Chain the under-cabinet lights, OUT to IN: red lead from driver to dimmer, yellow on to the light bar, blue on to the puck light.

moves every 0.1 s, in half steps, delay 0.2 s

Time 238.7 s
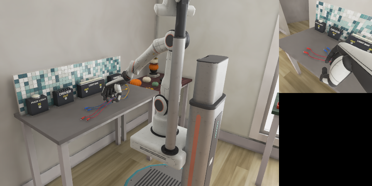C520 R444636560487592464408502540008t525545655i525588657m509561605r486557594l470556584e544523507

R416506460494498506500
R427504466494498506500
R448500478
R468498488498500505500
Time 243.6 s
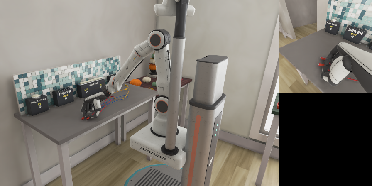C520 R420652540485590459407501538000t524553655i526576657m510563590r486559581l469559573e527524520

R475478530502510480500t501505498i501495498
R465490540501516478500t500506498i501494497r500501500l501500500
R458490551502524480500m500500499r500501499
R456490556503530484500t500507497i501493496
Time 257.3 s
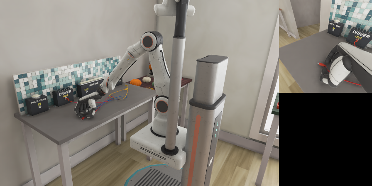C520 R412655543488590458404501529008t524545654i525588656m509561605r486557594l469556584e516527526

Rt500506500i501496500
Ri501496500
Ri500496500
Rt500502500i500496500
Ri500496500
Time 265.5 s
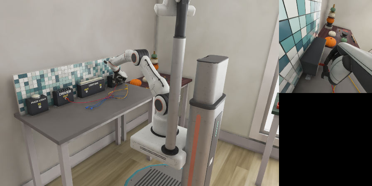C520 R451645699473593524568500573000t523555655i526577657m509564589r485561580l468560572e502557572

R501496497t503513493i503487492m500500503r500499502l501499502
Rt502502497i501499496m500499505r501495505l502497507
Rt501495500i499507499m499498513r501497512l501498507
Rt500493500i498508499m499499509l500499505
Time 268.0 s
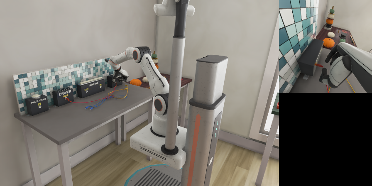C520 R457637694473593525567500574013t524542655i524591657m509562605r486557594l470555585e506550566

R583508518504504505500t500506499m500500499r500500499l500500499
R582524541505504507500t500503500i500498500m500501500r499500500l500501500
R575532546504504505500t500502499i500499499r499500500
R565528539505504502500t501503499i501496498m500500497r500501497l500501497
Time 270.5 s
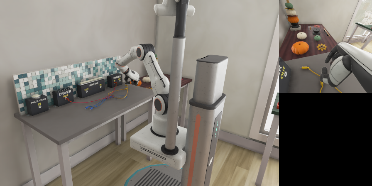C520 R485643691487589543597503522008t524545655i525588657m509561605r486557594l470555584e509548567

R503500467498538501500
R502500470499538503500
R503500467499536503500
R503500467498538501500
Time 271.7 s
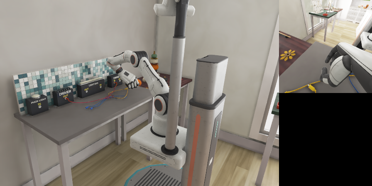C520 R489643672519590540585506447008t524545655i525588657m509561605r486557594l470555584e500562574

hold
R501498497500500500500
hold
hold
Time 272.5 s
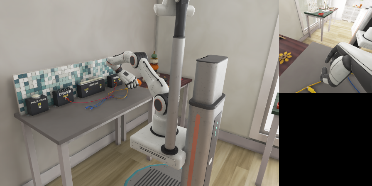C520 R487643671519590539583507444008t524545655i525588657m509561605r486557594l470555584e497562575

B539519500
B531516500
B516508500
hold
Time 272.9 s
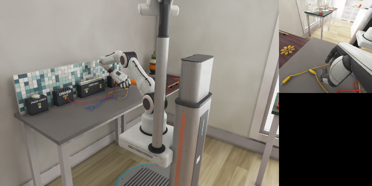C520 R468644675520590539583506444008t524545655i525588657m509561605r486557594l470555584e480563579

hold
hold
hold
hold
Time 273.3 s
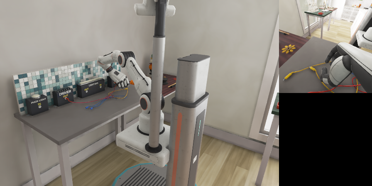C520 R469643674520590539583506444008t524545655i525588657m509561605r486557594l470555584e479562579

hold
hold
R502502506
R505508515
R510516528501502502500
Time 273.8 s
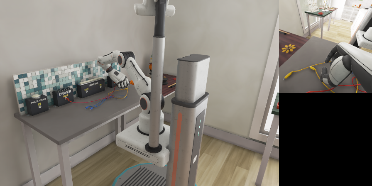C520 R468643675520590539583506444008t524545655i525588657m509561605r486557594l470555584e479563579

R512524540503502503500
R512526540503502503500
R509526531
R504522518
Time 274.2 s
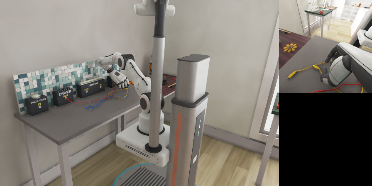C520 R470648682519590540582508443008t524545655i525588657m509561605r486557594l470555584e479571585

R503522509
R501518504
R500514500
hold
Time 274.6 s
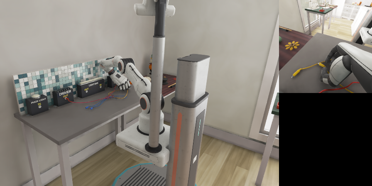C520 R471654686519590540581508443008t524545655i525588657m509561605r486557594l470555584e479576587

hold
R501502497501500502500
Rt500503499i500497500
Rt500505500i500496501
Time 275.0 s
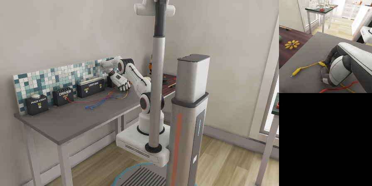C520 R471655686519590540582509443008t524545655i525588656m509561605r486557594l470555584e479575587

R499500498i500496501
Rt500503500i500495500
Rt500503500i500495500
Ri500495500
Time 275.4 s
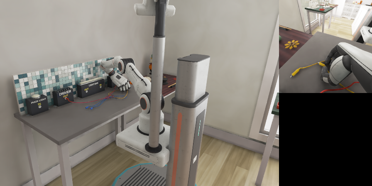C520 R471655685519590540582509443001t524550655i525584657m509561605r486557594l470555584e479575587

Rt500503500i500495500
Rt500504500i500495500
Rt500504500i500495500
Rt501504500i501495500
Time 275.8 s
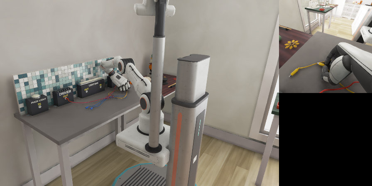C520 R471655685518590540582509443000t524553655i526579657m509561605r486557594l470555584e479575587

Rt500500499i500499499
Rt501504498i501496498m499501499r500500499l500500499
Rt501507496i501493496m500500496r500500496l500500497
Rt501509496i501492496m500500495l501501496
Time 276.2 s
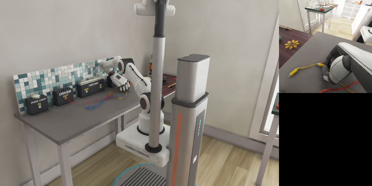C520 R471655685518590540582509443000t524554655i526577657m509561605r486557594l470555584e479575587

Rm500500495r500500496l501501496
Rm500500495r500500496l501501496
Rm500500496r500500496
Rm500500496r500501496l500501497
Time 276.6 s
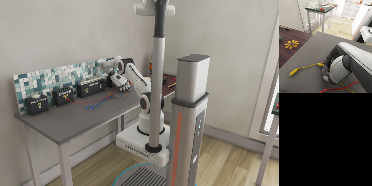C520 R471655686518590540581509443000t524554655i526577657m509562598r486557588l470556579e479575587

R500500500m500500496r500501496l500501497
Rm500500496r500501496l500501497
Rm500500496r499501497l500501497
hold
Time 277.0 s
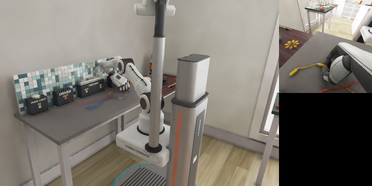C520 R471655686518590540581509443000t524554655i526577657m509562593r486557583l470558575e479575587

Rm500502498r499502498l500501498
hold
hold
R503490497r500502499
R505478496
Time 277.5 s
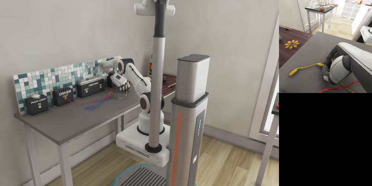C520 R471655686518590540581509443000t524554655i526577657m509564589r486559580l469559572e479575587

R506460498500496500500t501507497m500500499
R508454499499488498500t501505498i501495498
R510464503501478497500m500500501r500500501l501500501
R510480509501470497500t501504498m500499503r500499502l501499502
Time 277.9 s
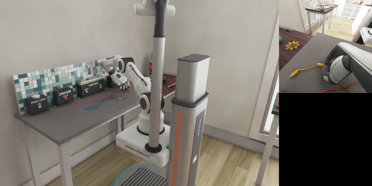C520 R471649686518590540583509445000t524554655i526577657m509564589r486561579l469559572e480570585

R508490512499466498500t501505497
R508492512499462498500t501506497i501494497m500500501
R508492512501462496500i501493496m500501499r499501499l500501499
R508490512501462496500t501507497r499501498
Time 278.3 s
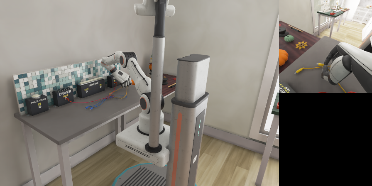C520 R473646688509590543594507466000t524554655i526577658m509563591r486560582l469558574e484560579

R509492514499462498500t501508496i501492495m500500498
R511492513499462498500m500500499
R511492513501464497500
R509492514501464497500i502492495r500501499
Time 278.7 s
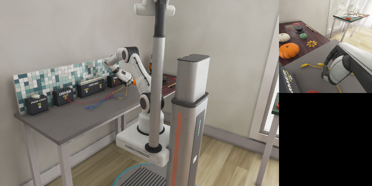C520 R474645692498590544600505494000t524555655i526577658m509564590r485561580l469559573e488551574

R510492516499462498500
R510494516499462498500
R512494515501462497500
R510494516501462497500
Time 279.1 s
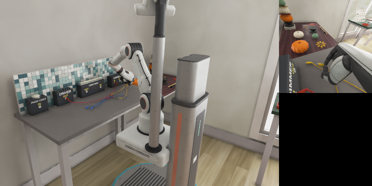C520 R476644695486590541597503526000t524554655i526577658m509564589r485561580l469559573e494545570

R510492516501464497500
R510494516499464498500
R512494515499462498500
R510494516501462497500
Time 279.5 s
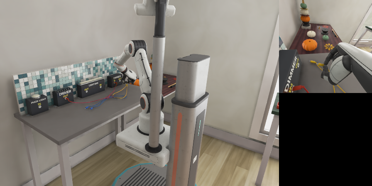C520 R477643698478591536587502549000t524554655i526577658m509564589r485561580l469559573e499542567

R503496520501466497500
R494498525499470498500
R479500531500480500500
R467502533502488499500
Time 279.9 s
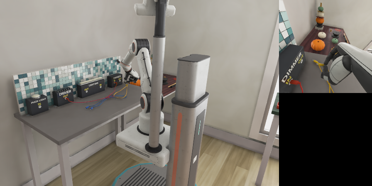C520 R477643702471591528571501571000t524554655i526577658m509564589r485561580l469559573e503541568

R465504527t501507497i501493496
R475504519t501506497m500500499
R490500508t501507497
Rt501506497
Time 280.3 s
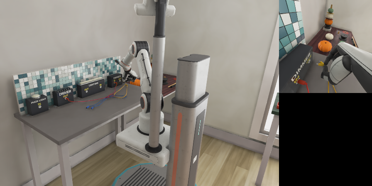C520 R471644709469592526565500576000t524554655i526577658m509564589r485561580l469559573e501546573

Rt501504498i501495498m500500501
Rm500500503r500499501l501499501
R499498498m500499504r500499502l501499502
R494496502500502500500r500499502
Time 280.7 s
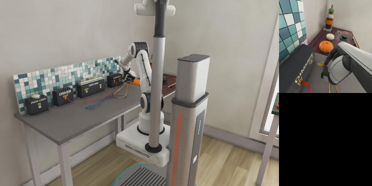C520 R470645709469592526565500576000t524554655i526577658m509564589r485561580l469559573e501546573

R489496504500506500500
R484496508500508500500
R480498509499510498500
R484498508t501505498i501495497l501500501
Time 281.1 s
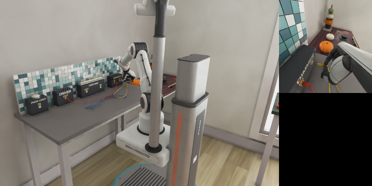C520 R468644710470592527567500574000t524554655i526577658m509563592r486560582l469558574e499548575

R487496507500502500500t501506497i501494496m500501499l501500500
R491496505i501493496m500501498r500501498l500501499
R491496505t501504498i501495497
Rm500500501r500500499l501500500
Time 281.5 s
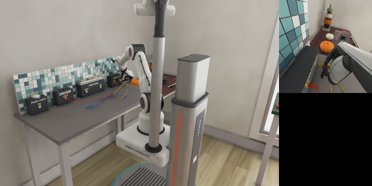C520 R465644712472592527570500572000t524554655i526577658m510563592r486560582l469558575e497550577

Rt501505498r500499501
Rt501506497i501494496m499500500
Rt501507497i501493496m500500498r500501499l500500499
Rr500501498
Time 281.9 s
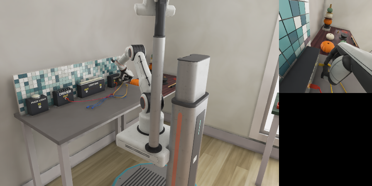C520 R464645713472592527570500572000t524554655i526577658m509563592r486560582l469559574e496551577

R498496501t502510496i502490495
R492496503t503515492i503485491m500500501r499500500l501500501
R486496503500500500500t504520489i504481488l501500500
R480496505m500500499r500500499
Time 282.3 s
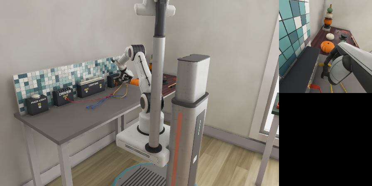C520 R464645713472592527570500572000t523555655i526578658m510563590r486561580l469559573e496551577

R481496507r500501499l500501499
Rr500501499
Ri504480487
hold
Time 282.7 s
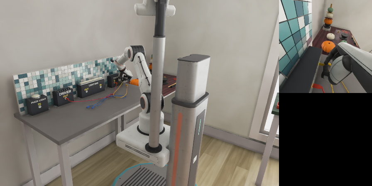C520 R462645714472592527570501571000t523556655i526578658m510563589r486561580l469560573e495552578

hold
R496494501
R502494499t504518490m500501500r500500499
Rt503513493i503486491m500500503r500499502l501499502
Rt502502497i501498495m499498510r500497508l501498504
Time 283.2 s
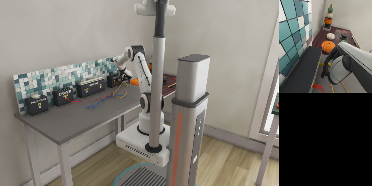C520 R462645714472592527570500571000t523556655i526578658m510564589r486561580l469560572e495552578

Rt501494500i499506498m499499510r500499508l501497510
Rt500492501i497507499m500500509r500499505
Rt500492501i498507500m500500503r500500503l501499505
Rt500497500i499502500m500500503r500500503l500500502
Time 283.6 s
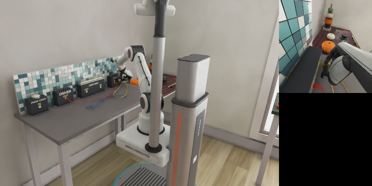C520 R462645714472592527570500572000t525551654i526583656m509562600r486559588l469556582e495552578

Rm500500503r500500503l501500502
Rr500500503l501499502
Rm500500502r500499502
hold
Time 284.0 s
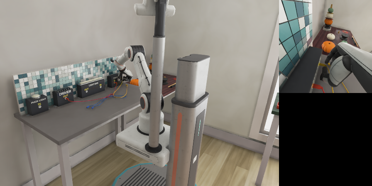C520 R462645714472592527570500572005t524548654i525586656m509562604r486558592l470555585e495552578

R501498497r500499501
Rr500499501
R501496497t500497500i500503500
R504488494t500494500i499506500
R509478490
R523466481
R537462472
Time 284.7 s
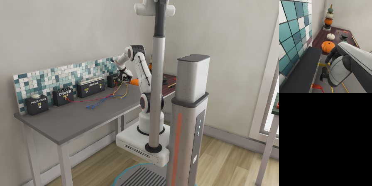C520 R463643713472592527570500572011t524544654i525590656m509562605r486557594l470555585e496550576

R556466466501504502500
R569480461503508501500t500503500i500497500
R571506473503514503500t500504499i500498499l500500499
R562522489503518503500t501507498i501495498m500500497r500500497l500501497
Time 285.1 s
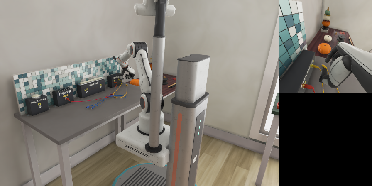C520 R472636708472591529571500570014t524542654i524591656m509562605r486557594l470555585e502542569

R542526500501514502500t500499500i500499500m500500501r500500501l500501500
R525516500500510500500t500502499i500496499m500500499r500500499l500500499
R512506498t500506498i501493497m500500496r500500496l501501496
Rt500499501i500499500m500500501r500500501l501500501
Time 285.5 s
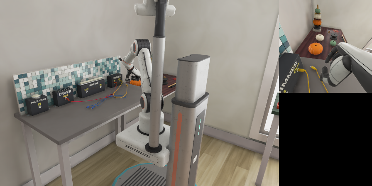C520 R484640706473590533578501562008t525546653i525588656m509562604r486557593l470556584e504541569

Ri500503502l500500502
Rr500500503
R497498499i500502501l500500501
R494502502
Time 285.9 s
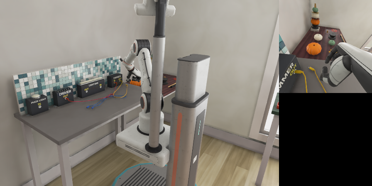C520 R485641706474590534579500561008t525545654i525588656m509562605r486557594l470556584e504542569

R488510508i499500500
R475522519503502501500
R464532525
R464536525500502500500
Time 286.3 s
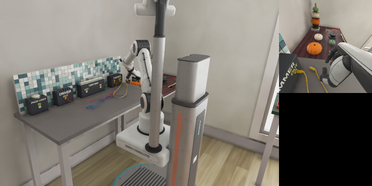C520 R483643707474590534579500561009t524545654i525588656m509562605r486557594l470556585e502544572

R472532523
R483528512
R491524505
R498520501
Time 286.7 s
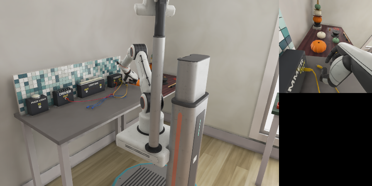C520 R476651713474590534580501560009t525545654i525588656m509562605r486557594l470556585e498551578

R499514498
R501508497
hold
hold
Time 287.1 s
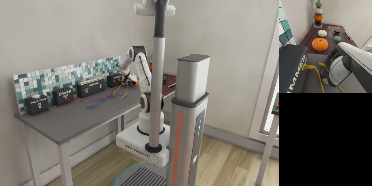C520 R475655713474590534580500560009t525545654i525588656m509562605r486557594l470556585e498553579

Rt500503500i500497500
Rt500505500i501495500
hold
Rt500503500i501495500
Rt499502500i500495500
